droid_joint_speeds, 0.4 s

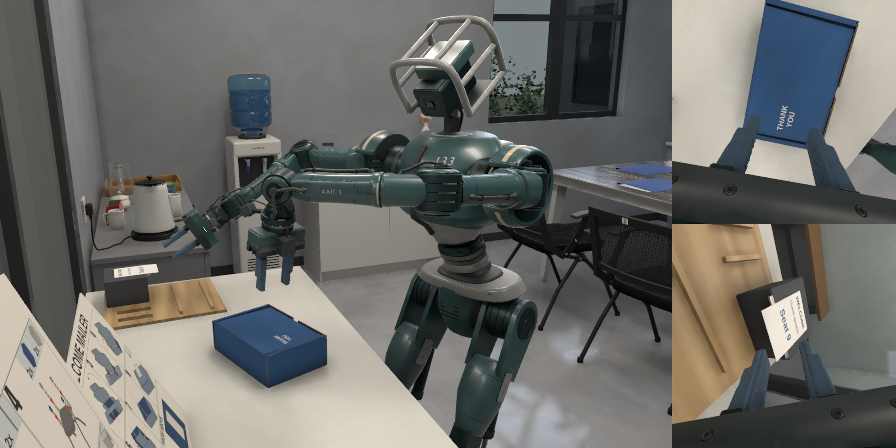R joints 85 88 -107 96 22 -26 -13, 525 -575 132, 81 -28 -51, 48 -17 86, 32. L joints 98 7 -95 63 104 -81 -36, 548 -26 196, 2 -17 -98, -100 2 -2, 50. Torso joints 403. Base. Camera 1189 972 635, -61 -75 -26, -77 64 -2

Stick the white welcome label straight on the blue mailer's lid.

[-0.25, -0.12, -0.02, -0.14, -1.02, 0.08, 1.02, 0.71, 0.00, 0.00, 0.00, 0.00, 0.00, 0.00, 0.00, 0.55, 0.000, 0.000, 0.000, 0.000]
